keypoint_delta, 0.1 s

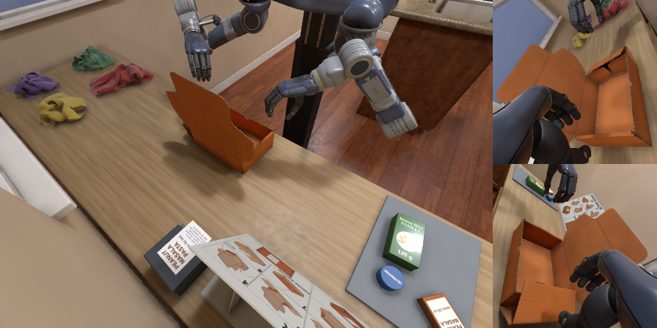R -165 437 757, -2 95 -31, 39 -28 -88, 44, tips 15 17 124, 21 77 125, 4 77 125, -13 77 122, -28 79 109. L 93 440 540, -28 95 -12, 94 25 -23, 39, tips 15 -19 124, 21 -74 125, 4 -73 125, -12 -74 122, -27 -76 110. Base. Camera 638, -2 79 61, 100 2 0

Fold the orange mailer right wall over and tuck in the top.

R478515499506514512549471457t500477500i500523500m500523500r500521499l500520496 L481522498481491484515503485t501482496i499509498m500504499r500506500l500506500 B500500500
